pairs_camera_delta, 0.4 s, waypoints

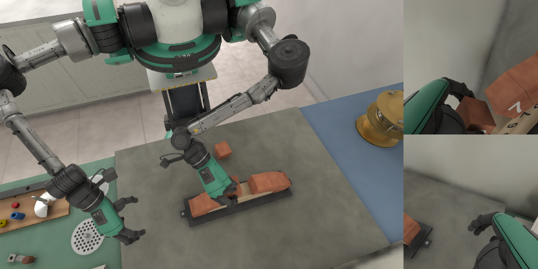R -193 242 578, 38 25 89, 28 88 -37, 77, tips 15 1 124, 24 93 126, 7 93 126, -10 40 66, -21 39 60. L 83 163 585, 65 33 69, -19 -80 56, 44, tips 15 -15 124, 25 -74 125, 7 -74 126, -10 -43 56, -22 -42 51. Base. Camera 759, -1 -51 -86

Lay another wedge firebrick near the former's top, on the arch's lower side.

R: position x=+0 y=+0 z=+0 grip=+1 thumb thumb_x=+0 thumb_y=+0 thumb_z=+0 middle middle_x=+0 middle_y=+0 middle_z=+0 ring ring_x=+0 ring_y=+0 ring_z=-1 little little_x=+0 little_y=+0 little_z=+0 | L: position x=+0 y=+17 z=+21 rotation rx=+1.0 ry=+0.4 rz=-2.2 grip=-15 thumb thumb_x=+4 thumb_y=-38 thumb_z=-11 index index_x=-3 index_y=+19 index_z=-5 middle middle_x=-1 middle_y=+19 middle_z=-7 ring ring_x=+0 ring_y=+0 ring_z=+0 little little_x=+1 little_y=+1 little_z=+1 | base forward=+0 left=+0 turn_left=+0.0
